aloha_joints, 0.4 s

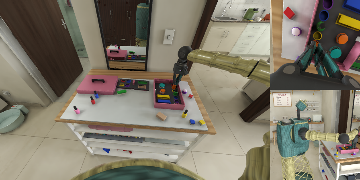R joints 103 61 74 99 96 85 -131, 753 -407 95, -1 0 -100, 22 98 0, 9. Torso joints 583. Base. Head -7 43. Camera 133 -11 617, 73 -9 -68, -12 -99 0
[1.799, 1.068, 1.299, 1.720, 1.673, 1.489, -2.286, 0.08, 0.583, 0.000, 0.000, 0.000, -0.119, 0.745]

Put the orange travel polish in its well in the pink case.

[1.789, 1.068, 1.292, 1.722, 1.666, 1.474, -2.284, 0.06, 0.583, 0.000, 0.000, 0.000, -0.118, 0.745]
